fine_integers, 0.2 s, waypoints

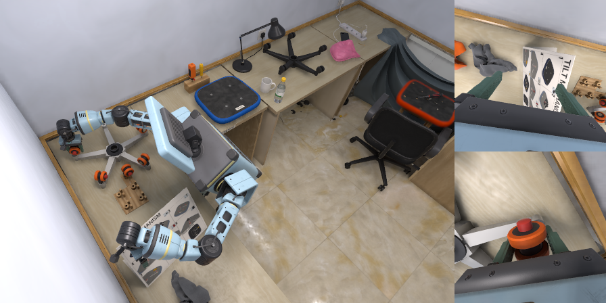R 574 -620 832, 1 0 -100, 90 -44 1, 58. L 571 239 1081, 0 0 -100, 0 -100 0, 110. Base. Camera 598 722 2333, -41 -44 -80, -79 61 7
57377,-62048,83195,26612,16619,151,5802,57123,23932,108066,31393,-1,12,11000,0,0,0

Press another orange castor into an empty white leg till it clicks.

57380,-62046,83292,26609,16610,164,4806,57095,23942,108043,31391,1,13,11000,11,3,3
